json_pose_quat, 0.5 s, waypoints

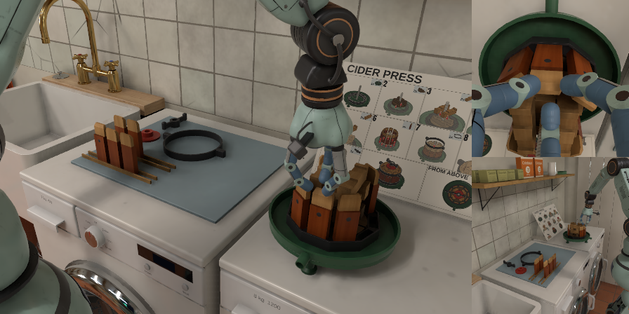R 397 -303 176, 12 -4 -99, 46 89 2, 22, tips 0 -19 146, 16 9 146, -17 10 147. Base. Camera -161 -502 523, 74 49 -46, 55 -83 1
{"arm": {"position": [0.397, -0.303, 0.176], "rotation": [0.065, 0.238, 0.969, -0.006], "gripper": 0.022, "thumb": [0.000, -0.019, 0.146], "index": [0.016, 0.009, 0.146], "middle": [-0.017, 0.010, 0.147]}, "base": [0.000, 0.000, 0.000]}

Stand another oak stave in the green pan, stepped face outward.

{"arm": {"position": [0.430, -0.114, 0.185], "rotation": [0.027, 0.082, 0.996, -0.013], "middle": [-0.016, 0.010, 0.147]}}
